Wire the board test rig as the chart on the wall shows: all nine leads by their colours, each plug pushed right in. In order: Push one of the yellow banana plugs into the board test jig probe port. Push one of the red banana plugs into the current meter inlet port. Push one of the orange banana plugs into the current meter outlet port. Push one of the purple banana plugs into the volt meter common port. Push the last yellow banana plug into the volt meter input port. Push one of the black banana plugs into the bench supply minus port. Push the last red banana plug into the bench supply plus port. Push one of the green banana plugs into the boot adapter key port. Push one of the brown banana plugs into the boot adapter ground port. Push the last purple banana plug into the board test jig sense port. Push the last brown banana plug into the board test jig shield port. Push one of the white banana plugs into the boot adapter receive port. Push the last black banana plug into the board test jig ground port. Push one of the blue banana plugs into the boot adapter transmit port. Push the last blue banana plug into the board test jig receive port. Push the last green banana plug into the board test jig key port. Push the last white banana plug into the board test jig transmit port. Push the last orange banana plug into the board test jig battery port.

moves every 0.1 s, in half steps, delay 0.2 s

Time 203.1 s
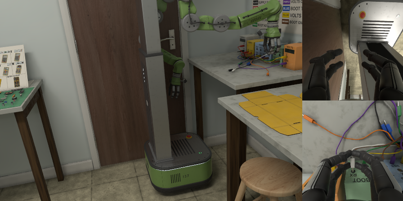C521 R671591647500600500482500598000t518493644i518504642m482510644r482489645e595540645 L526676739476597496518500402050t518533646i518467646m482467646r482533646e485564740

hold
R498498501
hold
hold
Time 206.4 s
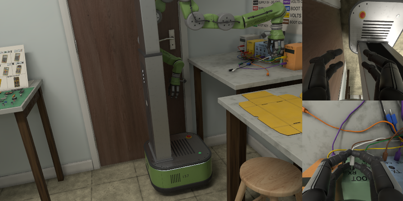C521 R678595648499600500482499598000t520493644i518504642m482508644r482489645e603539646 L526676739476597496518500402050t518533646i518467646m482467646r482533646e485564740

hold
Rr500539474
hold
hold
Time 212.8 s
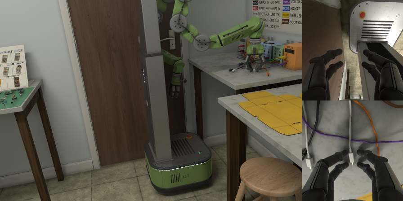C521 R643610633500600500591500459020t518482647i518518647m482518647r482482647e568564642 L526676739476597496518500402050t518533646i518467646m482467646r482533646e484564740

hold
hold
hold
R503502512t500504500i500495500m500496500r500504500
R506504524t500505500i500494500m500495500r500505500
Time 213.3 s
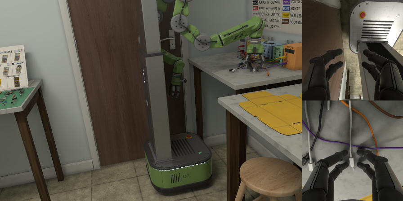C521 R644610636500600500591500459020t518482647i518518647m482518647r482482647e569564642 L526676739476597496518500402050t518533646i518467646m482467646r482533646e484564740

R503502516t500505500i500494500m500495500r500505500
R498504501t500505500i500495500m500495500r500505500
R495504493t500505500i500494500m500495500r500505500
R496504495t500505500i500495500m500499500r500501500
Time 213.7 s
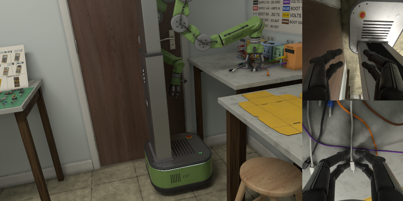C521 R645610639500600500591500459010t518487647i518513647m482514647r482486647e569564643 L526676739476597496518500402050t518533646i518467646m482467646r482533646e484564740

Rt500505500i500494500m500500499r500499500
R499506498t500506500i500494500
Rt500506500i500493500
Rt500503498i500496498r500502499
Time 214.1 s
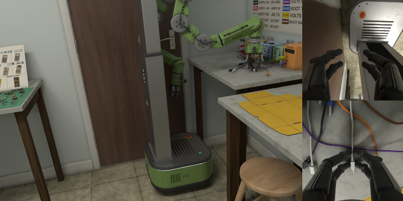C521 R644610638501600500591499459001t518492647i518508647m482513647r482487647e569564643 L526676739476597496518500402050t518533646i518467646m482467646r482533646e484564740

Rt500515492i500480489m500482493r500519492
Rt500526485i500465477m500468483r500533482
Rt500533479i500457467m500460473r500541472
Rt500530480i500459469r500540473
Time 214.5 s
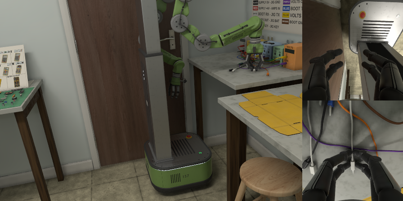C521 R644610638501600500591499459000t518492647i518507648m482512646r482488646e569564643 L526676739476597496518500402050t518533646i518467646m482467646r482533646e484564740

hold
hold
R497488499499494503500
R497470499499484503500
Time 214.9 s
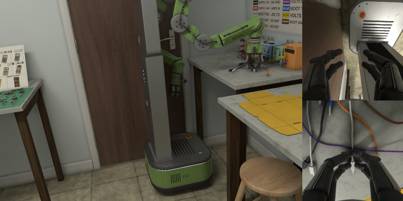C521 R644610638501600500591499459000t518496646i518504646m482511646r482490646e569564643 L526676739476597496518500402050t518533646i518467646m482467646r482533646e484564740

R502454499500454500500
R500452500500424500500e504462500 Le501500502
R505448502500410500500e507454501 Le500500500
R511448506500408500500
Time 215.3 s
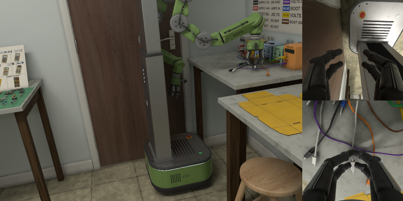C521 R644604638500600500598500481000t518496646i518505647m482511646r482490646e570561643 L526676739476597496518500402050t518533646i518467646m482467646r482533646e484564740

R526452509500406500500
R537460510500406500500
R546470515500406500500
R549480518500406500500
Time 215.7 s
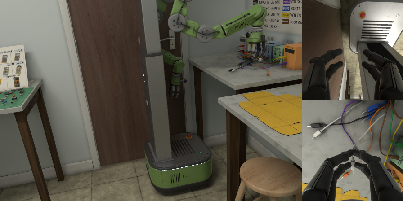C521 R648593640500600500588500547000t518496646i518505647m482511646r482490646e573552643 L526676739476597496518500402050t518533646i518467646m482467646r482533646e484564740

R552486519499406498500
R554490518499406498500
R548498516499408498500
R543506514502412499500e537474504 Le500500500
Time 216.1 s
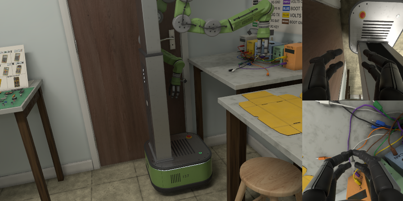C521 R659590643500600500538500592000t518496646i518505647m482511646r482490646e583545644 L526676739476597496518500402050t518533646i518467646m482467646r482533646e484564740

R538512512502436499500
R532514508501464497500
R517510504
R505504502499496498500
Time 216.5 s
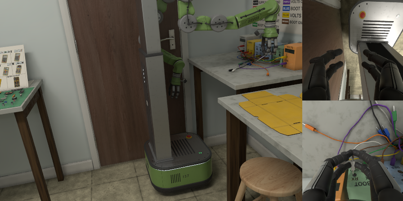C521 R668591646499600500485500599000t518496646i518505647m482511646r482490646e592540645 L526676739476597496518500402050t518533646i518467646m482467646r482533646e484564740

hold
R497498499
R497498499
hold
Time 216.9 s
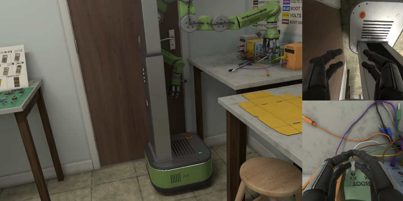C521 R670592646500600500481500598000t518496646i518505647m482511646r482490646e594540645 L526676739476597496518500402050t518533646i518467646m482467646r482533646e484564740

hold
hold
hold
hold
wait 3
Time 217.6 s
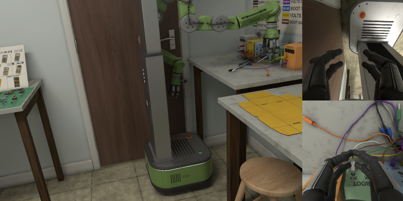C521 R670592646500600500481500598000t518496646i518505647m482511646r482490646e594540645 L526676739476597496518500402050t518533646i518467646m482467646r482533646e484564740

hold
hold
hold
hold
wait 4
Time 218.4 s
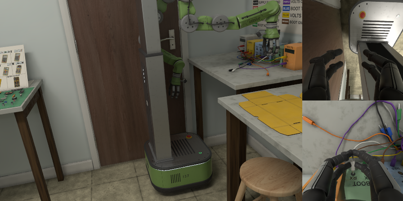C521 R670592646500600500481500598000t518496646i518505647m482511646r482490646e594540645 L526676739476597496518500402050t518533646i518467646m482467646r482533646e484564740

hold
hold
hold
hold
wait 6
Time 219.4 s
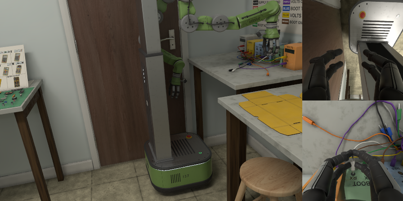C521 R670592646500600500481500598000t518496646i518505647m482511646r482490646e594540645 L526676739476597496518500402050t518533646i518467646m482467646r482533646e484564740

hold
hold
hold
hold
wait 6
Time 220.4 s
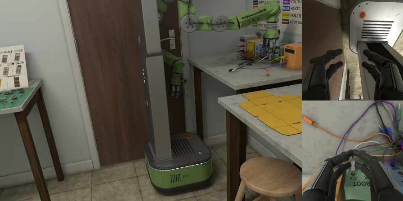C521 R670592646500600500481500598000t518496646i518505647m482511646r482490646e594540645 L526676739476597496518500402050t518533646i518467646m482467646r482533646e484564740

hold
hold
hold
hold
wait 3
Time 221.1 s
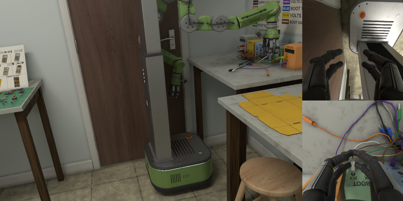C521 R670592646500600500481500598000t518496646i518505647m482511646r482490646e594540645 L526676739476597496518500402050t518533646i518467646m482467646r482533646e484564740

hold
hold
hold
hold
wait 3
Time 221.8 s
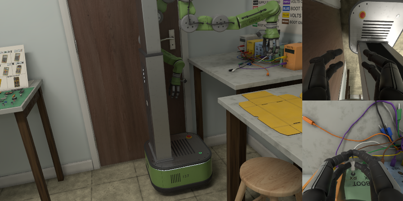C521 R670592646500600500481500598000t518496646i518505647m482511646r482490646e594540645 L526676739476597496518500402050t518533646i518467646m482467646r482533646e484564740

hold
hold
hold
hold
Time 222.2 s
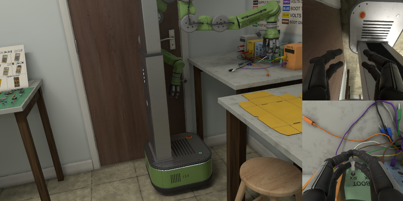C521 R670592646500600500481500598000t518496646i518505647m482511646r482490646e594540645 L526676739476597496518500402050t518533646i518467646m482467646r482533646e484564740

hold
hold
hold
hold
hold
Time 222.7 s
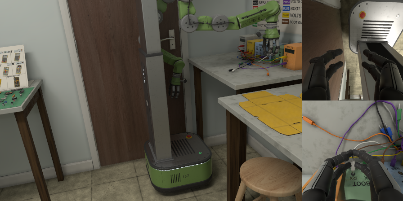C521 R670592646500600500481500598000t518496646i518505647m482511646r482490646e594540645 L526676739476597496518500402050t518533646i518467646m482467646r482533646e484564740

hold
hold
hold
hold
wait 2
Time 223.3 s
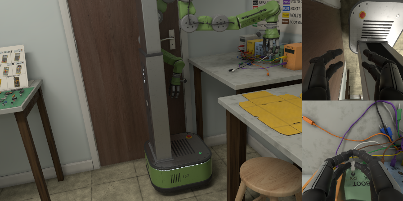C521 R670592646500600500481500598000t518496646i518505647m482511646r482490646e594540645 L526676739476597496518500402050t518533646i518467646m482467646r482533646e484564740

hold
hold
hold
hold
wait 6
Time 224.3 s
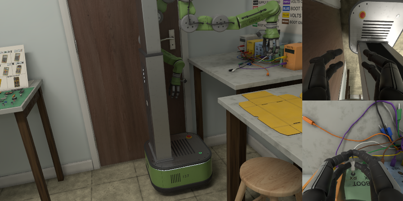C521 R670592646500600500481500598000t518496646i518505647m482511646r482490646e594540645 L526676739476597496518500402050t518533646i518467646m482467646r482533646e484564740

hold
hold
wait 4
R503506501502502499500
R505512502502504499500
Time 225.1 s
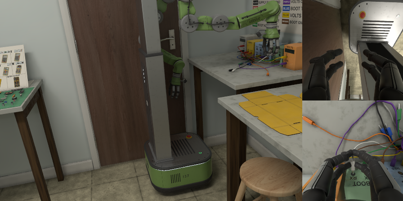C521 R670592646500600500481500598000t518496646i518505647m482511646r482490646e594540645 L526676739476597496518500402050t518533646i518467646m482467646r482533646e484564740

R507510501
R510504502
R510504502
R512504502
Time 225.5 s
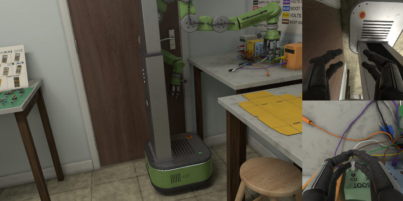C521 R671594647500600501483499599000t518496646i518505647m482511646r482490646e595541645 L526676739476597496518500402050t518533646i518467646m482467646r482533646e484564740

R512500502
R510498502
R505496502
R503496501499500498500
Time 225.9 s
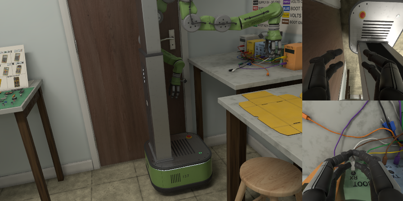C521 R673595647500600501483499599000t518496646i518505647m482511646r482490646e597540645 L526676739476597496518500402050t518533646i518467646m482467646r482533646e484564740

hold
hold
R510496502
R517496504
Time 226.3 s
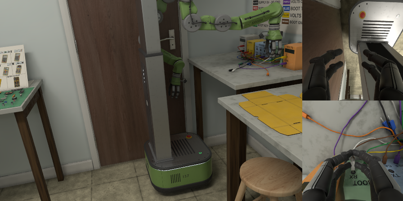C521 R674595647500600500483500599000t518496646i518505647m482511646r482490646e598540645 L526676739476597496518500402050t518533646i518467646m482467646r482533646e484564740

R524496505
R526496504
R528494503
R524498505
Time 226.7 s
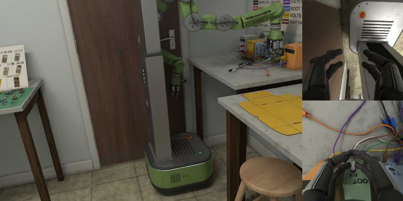C521 R676595648500600500483500599000t518496646i518505647m482511646r482490646e600539645 L526676739476597496518500402050t518533646i518467646m482467646r482533646e484564740

hold
hold
R512496502
R502496499
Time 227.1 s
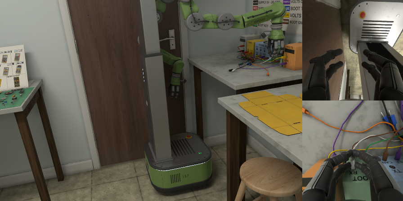C521 R678595648499600500483499599000t518496646i518505647m482511646r482490646e603538646 L526676739476597496518500402050t518533646i518467646m482467646r482533646e484564740

hold
R503496501
hold
hold
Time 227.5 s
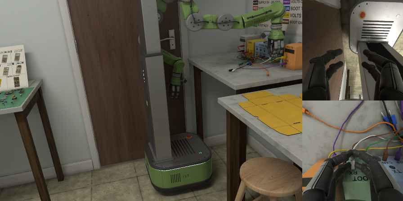C521 R678595648500600500483500599000t518496646i518505647m482511646r482490646e601539646 L526676739476597496518500402050t518533646i518467646m482467646r482533646e484564740

Rt500528481i500460469m500461474r500539474
R501494502t500519488i500470480m500470483r500530483
R496478500t500501496i500493494m500490495r500510495
R484460498500498500500t500488500i500511499m500505500r500494500
R451460493498488505500t500487501i500513501m500507501r500493500
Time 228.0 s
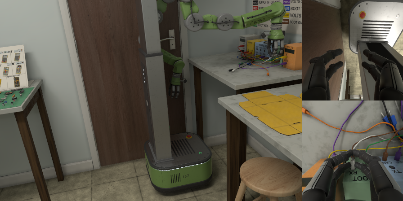C521 R677595648500600500483500599000t518496646i518505647m482511646r482490646e601539646 L526676739476597496518500402050t518533646i518467646m482467646r482533646e484564740

R415478489497476512500i500512502r500490502
R397496488495470519500t500496501r500495501
R396506486493470525500m500502500
R399514487489468529500
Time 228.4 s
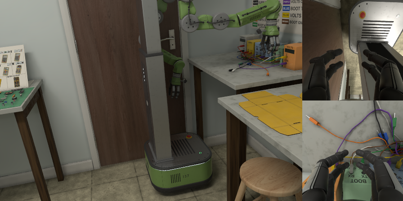C521 R669589647497600499475500597017t518483646i518516646m482516646r482484646e594537645 L526676739476597496518500402050t518533646i518467646m482467646r482533646e484564740

R399516489487468530500e450494506
R398520490487468525500e444508507
R398522490488468523500e434518505
R394522487491470515500e417532499
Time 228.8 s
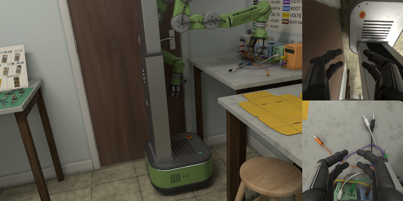C521 R644591643479597488451500587020t518482647i518518647m482518646r482482646e582535646 L526676739476597496518500402050t518533646i518467646m482467646r482533646e484564740

R392524488497470508500e402540495
R396528486500468504500e396542491 Le498500501
R407530488499468503500e402536490 Le500498500
R436534493499476503500
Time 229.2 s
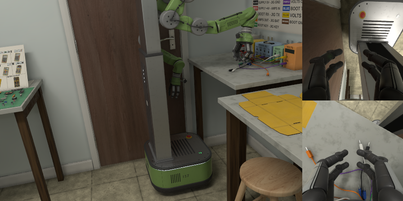C521 R623595641477595478433500574020t518482647i518518647m482518646r482482646e564542646 L526676739476597496518500402050t518533646i518467646m482467646r482533646e484564740

R466536497499484503500
R488526498499492503500
R497510499
hold
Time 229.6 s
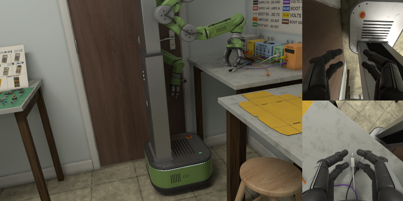C521 R612602639480595474422500562020t518482647i518518647m482518646r482482646e549549644 L526676739476597496518500402050t518533646i518467646m482467646r482533646e484564740

hold
R498512496
R499524494
R502528495
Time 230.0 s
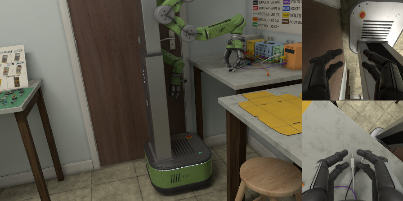C521 R612603639480594474422500562020t518482647i518518647m482518646r482482646e549549644 L526676739476597496518500402050t518533646i518467646m482467646r482533646e484564740

R501524497
R500514500
hold
hold
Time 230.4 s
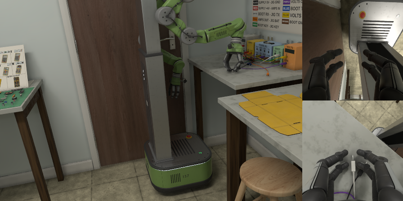C521 R612608638479594474422500562020t518482647i518518647m482518646r482482646e549553644 L526676739476597496518500402050t518533646i518467646m482467646r482533646e484564740

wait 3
R500502500
hold
hold
Rt500503500i500497500m500498501r500502501
Rt500506500i500495500m500496500r500504500
R501502502i500495500m500495500r500505500
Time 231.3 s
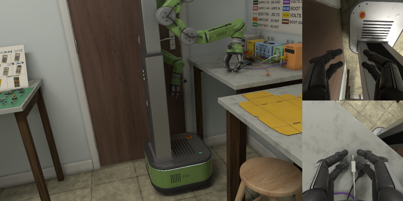C521 R612608638480594474422500562020t518482647i518518647m482518646r482482646e549553644 L526676739476597496518500402050t518533646i518467646m482467646r482533646e484564740

Rt500506500i500495500m500494500r500506500
Rt500506500i500495500m500495500r500505500
Rt500506500i500494500m500495500r500505500
R499502498499500503500t500505500i500494500m500500499r500501500
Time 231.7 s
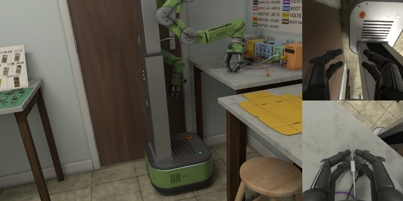C521 R612608638480594474422500562007t518489647i518512647m482513647r482487647e549553644 L526676739476597496518500402050t518533646i518467646m482467646r482533646e484564740

Rt500502499i500497499m500498499r500502499
Rt500507496i500490495m500487495r500513495
R498502501t500517490i500476485m500473486r500526486
Rt500519489i500473483m500469483r500530483
